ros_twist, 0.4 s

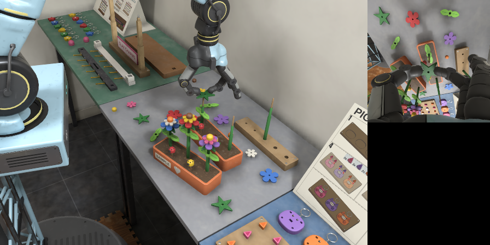R 581 136 174, 0 0 -100, 100 -1 0, 24, tips 0 -26 158, 30 101 173, 0 22 160, -30 100 173. Camera 276 -736 794, 21 75 -63, 97 -25 2

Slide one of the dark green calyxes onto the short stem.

twist: {linear: {x: 0.003, y: 0.031, z: -0.008}, angular: {x: 0.06, y: 0.06, z: -0.04}}
gripper: {position: 0.009}
thumb: {thumb_x: 0.000, thumb_y: 0.000, thumb_z: 0.000}
index: {index_x: 0.000, index_y: 0.000, index_z: 0.000}
middle: {middle_x: 0.000, middle_y: 0.000, middle_z: 0.000}
ring: {ring_x: 0.000, ring_y: 0.000, ring_z: 0.000}
